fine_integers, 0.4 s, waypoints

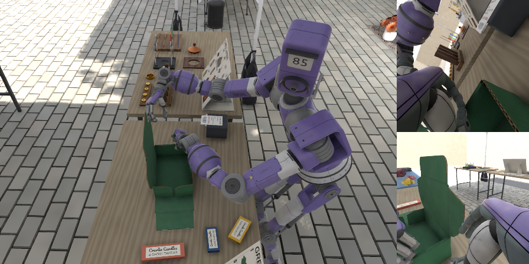R 584 -302 165, -20 58 -79, 84 52 17, 43, tips 15 18 124, 21 76 125, 5 76 125, -13 77 122. L 520 -193 77, 43 -28 -86, 16 96 -23, 0, tips 18 -40 105, 20 -51 105, 6 -44 68, -10 -41 60. Base. Camera 574 856 1108, -12 -73 -67, -99 14 1
58402,-30201,16478,-11922,-23061,-6103,4280,1463,1789,12392,2057,7555,12492,451,7582,12497,-1281,7673,12198,51988,-19269,7744,1442,26421,-3646,0,1758,-3951,10494,2003,-5083,10516,647,-4429,6787,-1000,-4134,6004,0,0,0

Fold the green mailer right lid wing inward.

62988,-30823,15049,-14180,-19930,-7345,4298,1481,1821,12395,2054,7561,12489,454,7599,12501,-1278,7683,12197,51770,-19163,6233,1470,26526,-3497,0,1854,-4465,10360,2063,-4619,10472,647,-4329,6887,-1000,-4134,6204,-16,-4,-1
